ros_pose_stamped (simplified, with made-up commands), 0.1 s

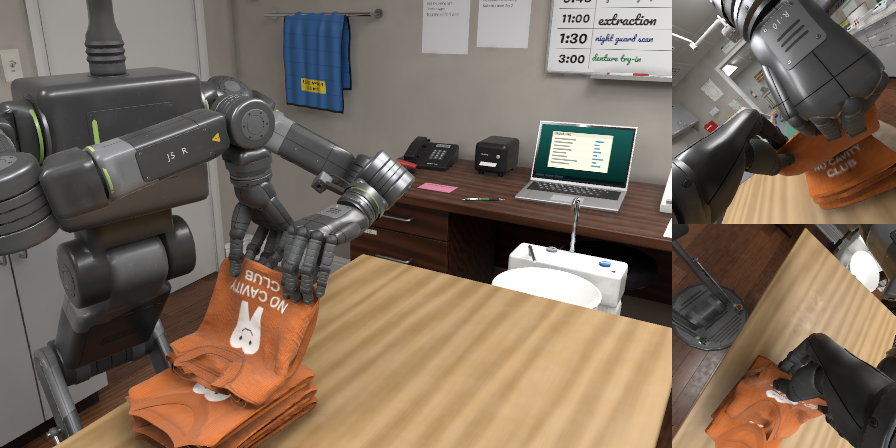R 374 8 176, 7 -49 -87, -11 86 -50, 2, tips 15 34 125, 21 52 126, 4 51 127, -13 48 122, -27 49 110. L 483 20 175, 7 -49 -87, -12 86 -50, 2, tips 15 -36 126, 20 -53 126, 5 -53 126, -13 -50 123, -28 -49 110. Base. Camera 1080 -443 543, -70 63 -34, 68 74 -2
right_pose: {position: {x: 0.3744, y: 0.0077, z: 0.1761}, orientation: {x: -0.064, y: 0.964, z: -0.257, w: 0.019}}
right_gripper: {position: 0.0023}
right_thumb: {thumb_x: 0.0153, thumb_y: 0.0344, thumb_z: 0.1252}
right_index: {index_x: 0.0212, index_y: 0.0524, index_z: 0.1262}
right_middle: {middle_x: 0.0042, middle_y: 0.0509, middle_z: 0.1275}
right_ring: {ring_x: -0.0127, ring_y: 0.0478, ring_z: 0.1219}
right_little: {little_x: -0.0272, little_y: 0.0489, little_z: 0.1097}
left_pose: {position: {x: 0.4832, y: 0.0201, z: 0.1746}, orientation: {x: -0.066, y: 0.964, z: -0.257, w: 0.020}}
left_gripper: {position: 0.0024}
left_thumb: {thumb_x: 0.0149, thumb_y: -0.0357, thumb_z: 0.1257}
left_index: {index_x: 0.0203, index_y: -0.0533, index_z: 0.1262}
left_middle: {middle_x: 0.0052, middle_y: -0.0530, middle_z: 0.1263}
left_ring: {ring_x: -0.0128, ring_y: -0.0495, ring_z: 0.1225}
left_little: {little_x: -0.0279, little_y: -0.0493, little_z: 0.1096}
base: {forward: 0.0000, left: 0.0000, turn_left: 0.000}

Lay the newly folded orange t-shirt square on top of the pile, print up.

right_pose: {position: {x: 0.3749, y: 0.0044, z: 0.1916}, orientation: {x: -0.065, y: 0.972, z: -0.224, w: 0.016}}
right_gripper: {position: 0.0000}
right_thumb: {thumb_x: 0.0203, thumb_y: 0.0743, thumb_z: 0.1053}
right_index: {index_x: 0.0189, index_y: 0.0292, index_z: 0.1152}
right_middle: {middle_x: 0.0049, middle_y: 0.0359, middle_z: 0.1198}
right_ring: {ring_x: -0.0123, ring_y: 0.0470, ring_z: 0.1216}
right_little: {little_x: -0.0276, little_y: 0.0492, little_z: 0.1096}
left_pose: {position: {x: 0.4837, y: 0.0169, z: 0.1909}, orientation: {x: -0.067, y: 0.972, z: -0.224, w: 0.017}}
left_gripper: {position: 0.0000}
left_thumb: {thumb_x: 0.0202, thumb_y: -0.0773, thumb_z: 0.1047}
left_index: {index_x: 0.0193, index_y: -0.0308, index_z: 0.1158}
left_middle: {middle_x: 0.0050, middle_y: -0.0406, middle_z: 0.1200}
left_ring: {ring_x: -0.0123, ring_y: -0.0473, ring_z: 0.1216}
left_little: {little_x: -0.0278, little_y: -0.0496, little_z: 0.1096}
base: {forward: -0.0001, left: -0.0002, turn_left: 0.000}
